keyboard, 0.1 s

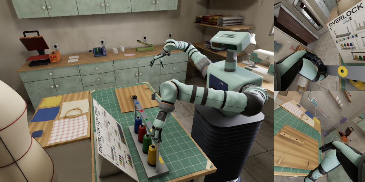R 152 466 1268, 0 100 0, -97 0 24, 81, tips 13 -10 103, 18 89 104, 3 90 105. L 69 489 490, 1 100 0, 49 0 87, 21, tips 14 -23 104, 20 -57 105, 5 -56 105. Base. Camera 1607, -2 48 88, 100 4 0

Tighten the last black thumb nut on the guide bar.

L> e12 x15 middle 0 0 1
